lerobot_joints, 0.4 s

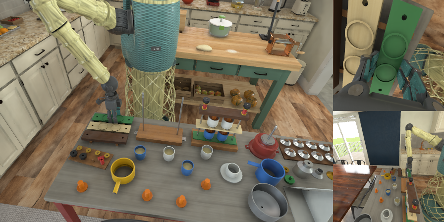R joints 129 34 10 136 -108 -30 13, 472 -279 871, 0 1 -100, -97 26 0, 57. Torso joints 734. Camera 1343 -193 1674, -73 19 -66, 19 98 7
{"j1.pos": 128.5, "j2.pos": 34.4, "j3.pos": 9.7, "j4.pos": 136.0, "j5.pos": -107.6, "j6.pos": -29.9, "j7.pos": 13.0, "grip.pos": 51, "t1.pos": 734.3}

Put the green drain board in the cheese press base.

{"j1.pos": 137.1, "j2.pos": 33.1, "j3.pos": 8.2, "j4.pos": 137.5, "j5.pos": -94.1, "j6.pos": -29.4, "j7.pos": 2.1, "grip.pos": 43, "t1.pos": 734.8}
